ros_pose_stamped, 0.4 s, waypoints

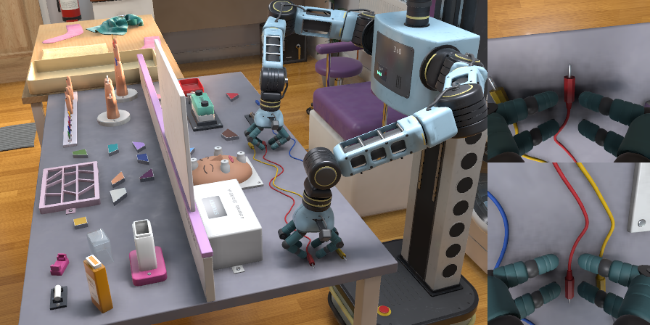R 464 -98 800, 10 1 -99, 99 -11 10, 18, tips 19 -17 109, 19 17 109, -19 17 109, -19 -17 109. L 545 421 800, 10 -4 -99, 98 -14 11, 20, tips 19 17 109, 19 -18 109, -19 -18 109, -19 18 109. Base. Camera 936 1321 1561, -24 -85 -47, -96 29 -4
right_pose: {position: {x: 0.4639, y: -0.0978, z: 0.8005}, orientation: {x: 0.744, y: 0.666, z: 0.042, w: 0.032}}
right_gripper: {position: 0.0184}
right_thumb: {thumb_x: 0.0186, thumb_y: -0.0175, thumb_z: 0.1088}
right_index: {index_x: 0.0186, index_y: 0.0171, index_z: 0.1090}
right_middle: {middle_x: -0.0186, middle_y: 0.0174, middle_z: 0.1092}
right_ring: {ring_x: -0.0186, ring_y: -0.0171, ring_z: 0.1090}
left_pose: {position: {x: 0.5445, y: 0.4207, z: 0.8004}, orientation: {x: 0.755, y: 0.653, z: 0.027, w: 0.048}}
left_gripper: {position: 0.0197}
left_thumb: {thumb_x: 0.0186, thumb_y: 0.0175, thumb_z: 0.1086}
left_index: {index_x: 0.0186, index_y: -0.0184, index_z: 0.1090}
left_middle: {middle_x: -0.0186, middle_y: -0.0184, middle_z: 0.1090}
left_ring: {ring_x: -0.0186, ring_y: 0.0183, ring_z: 0.1090}
base: {forward: 0.0000, left: 0.0000, turn_left: 0.000}

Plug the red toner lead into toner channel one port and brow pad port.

right_pose: {position: {x: 0.4648, y: -0.0982, z: 0.7923}, orientation: {x: 0.744, y: 0.666, z: 0.042, w: 0.036}}
right_gripper: {position: 0.0031}
right_thumb: {thumb_x: 0.0186, thumb_y: -0.0091, thumb_z: 0.1088}
right_index: {index_x: 0.0186, index_y: 0.0091, index_z: 0.1090}
right_middle: {middle_x: -0.0186, middle_y: 0.0094, middle_z: 0.1092}
right_ring: {ring_x: -0.0186, ring_y: -0.0090, ring_z: 0.1088}
left_pose: {position: {x: 0.5438, y: 0.4206, z: 0.7922}, orientation: {x: 0.755, y: 0.653, z: 0.025, w: 0.047}}
left_gripper: {position: 0.0050}
left_thumb: {thumb_x: 0.0186, thumb_y: 0.0093, thumb_z: 0.1087}
left_index: {index_x: 0.0186, index_y: -0.0110, index_z: 0.1089}
left_middle: {middle_x: -0.0186, middle_y: -0.0104, middle_z: 0.1090}
left_ring: {ring_x: -0.0186, ring_y: 0.0104, ring_z: 0.1090}
base: {forward: -0.0002, left: -0.0001, turn_left: 0.000}
